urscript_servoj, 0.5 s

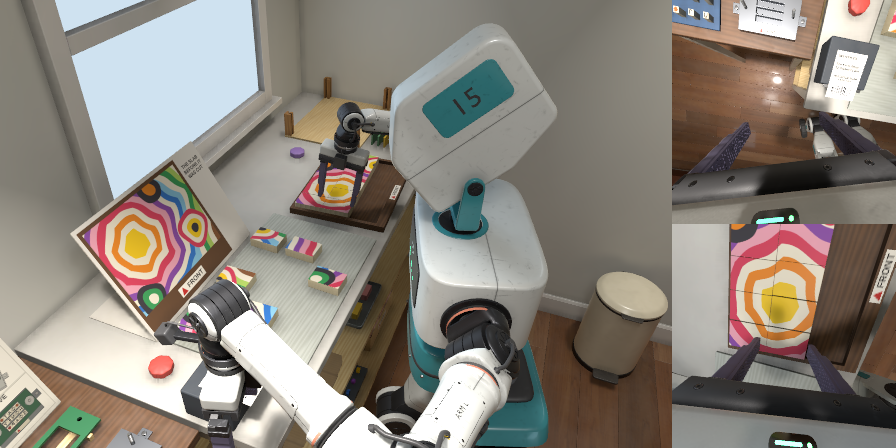R joints 113 102 -99 120 -91 97 122, 327 -482 924, 13 -3 -99, -96 25 -13, 87. L joints 132 61 -110 100 -68 104 -142, 419 340 1052, 0 0 -100, 0 -100 0, 128. Torso joints 302. Base. Camera 244 796 1805, 5 -79 -61, -100 -7 1
servoj([1.9694, 1.7731, -1.7260, 2.0882, -1.5941, 1.6995, 2.1377]) # right
rq_move(81) # right
servoj([2.3003, 1.0652, -1.9158, 1.7380, -1.1827, 1.8114, -2.4810]) # left
rq_move(0) # left
set_torso([0.302])
set_base([0.000, 0.000, 0.0000])

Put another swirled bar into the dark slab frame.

servoj([1.9285, 1.5244, -1.7133, 2.0488, -1.5070, 1.6565, 2.0269]) # right
rq_move(111) # right
set_base([0.000, 0.000, 0.0001])
